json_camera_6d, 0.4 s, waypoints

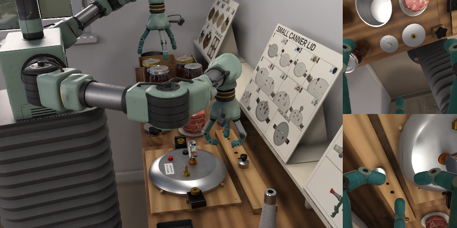R 167 87 1113, 7 90 43, -72 -25 65, 48, tips 0 -32 133, 28 16 133, -28 16 133. L -45 -246 1406, 5 90 43, 29 40 -87, 142, tips 0 82 147, 71 -41 147, -71 -41 147. Base. Camera 673, -5 -90 -43
{"right": {"position": [0.167, 0.087, 1.113], "rotation": [-0.691, 0.355, -0.630, -0.719, -0.251, 0.648], "gripper": 0.048, "thumb": [0.000, -0.032, 0.133], "index": [0.028, 0.016, 0.133], "middle": [-0.028, 0.016, 0.133]}, "left": {"position": [-0.045, -0.246, 1.406], "rotation": [0.957, -0.166, 0.238, 0.285, 0.397, -0.872], "gripper": 0.142, "thumb": [0.000, 0.082, 0.147], "index": [0.071, -0.041, 0.147], "middle": [-0.071, -0.041, 0.147]}, "base": [0.000, 0.000, 0.000]}

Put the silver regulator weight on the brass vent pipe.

{"right": {"position": [0.219, 0.130, 1.138], "rotation": [-0.682, 0.366, -0.633, -0.726, -0.236, 0.646], "gripper": 0.048, "thumb": [0.000, -0.032, 0.133], "index": [0.028, 0.015, 0.133], "middle": [-0.027, 0.017, 0.133]}, "left": {"position": [-0.046, -0.246, 1.406], "rotation": [0.957, -0.166, 0.238, 0.285, 0.396, -0.873], "gripper": 0.142, "thumb": [0.000, 0.082, 0.147], "index": [0.071, -0.041, 0.147], "middle": [-0.071, -0.041, 0.147]}, "base": [0.000, 0.000, 0.000]}
